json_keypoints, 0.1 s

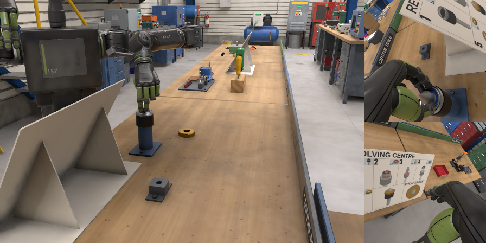R 454 -152 374, 0 0 -100, 100 0 0, 96, tips 15 -12 123, 21 106 124, 4 106 125, -13 107 122, -28 104 102. L 460 193 153, 2 0 -100, -98 20 -2, 22, tips 14 -28 125, 24 -66 125, 6 -65 125, -10 -40 66, -22 -39 60. Base. Camera 1458 -117 466, -86 39 -33, 41 91 -1
{"right": {"points": [453.9, -151.7, 494.4, 395.9, -151.5, 374.5, 511.9, -151.5, 374.4], "thumb": [15.0, -12.0, 123.1], "index": [21.1, 105.6, 124.2], "middle": [3.9, 106.3, 125.3], "ring": [-12.5, 106.7, 121.6], "little": [-28.1, 104.4, 102.2]}, "left": {"points": [457.4, 193.4, 272.7, 439.7, 197.4, 152.2, 481.2, 189.1, 153.2], "thumb": [14.4, -28.2, 124.6], "index": [24.1, -65.8, 125.2], "middle": [6.4, -65.5, 125.3], "ring": [-9.9, -40.2, 66.4], "little": [-21.6, -39.1, 60.0]}, "base": [0.0, 0.0, 0.000]}

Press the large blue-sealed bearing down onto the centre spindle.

{"right": {"points": [455.2, -151.3, 494.1, 396.9, -151.1, 374.3, 512.9, -151.2, 373.9]}, "left": {"points": [454.9, 189.1, 258.5, 437.7, 199.1, 138.2, 479.9, 190.6, 139.2], "thumb": [16.4, -28.3, 125.4], "index": [24.1, -65.7, 125.1], "middle": [7.1, -66.7, 125.9], "ring": [-9.9, -40.2, 65.7], "little": [-21.1, -39.1, 59.3]}, "base": [-0.1, 0.0, 0.000]}
